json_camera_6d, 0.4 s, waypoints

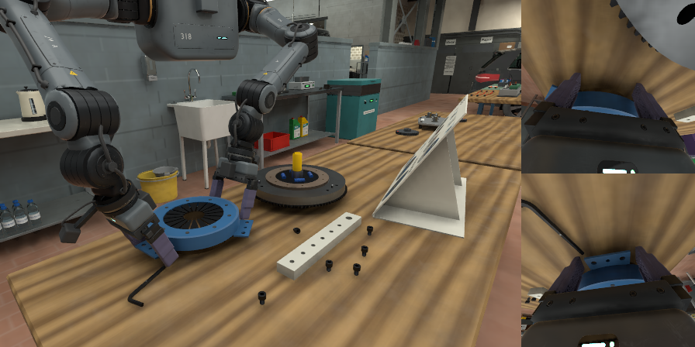R -212 148 600, 25 77 59, -79 -19 58, 94. L -79 88 762, -21 98 3, 80 19 -58, 94. Base. Camera 1218, -2 -94 -33
{"right": {"position": [-0.212, 0.148, 0.600], "rotation": [-0.557, 0.610, -0.564, -0.792, -0.187, 0.581], "gripper": 0.094}, "left": {"position": [-0.079, 0.088, 0.762], "rotation": [0.568, 0.096, 0.817, 0.796, 0.188, -0.575], "gripper": 0.094}, "base": [0.000, 0.000, 0.000]}

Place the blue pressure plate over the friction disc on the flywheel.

{"right": {"position": [-0.204, 0.145, 0.610], "rotation": [-0.558, 0.609, -0.563, -0.791, -0.187, 0.582], "gripper": 0.094}, "left": {"position": [-0.088, 0.093, 0.751], "rotation": [0.570, 0.090, 0.817, 0.797, 0.181, -0.576], "gripper": 0.094}, "base": [0.000, 0.000, 0.000]}
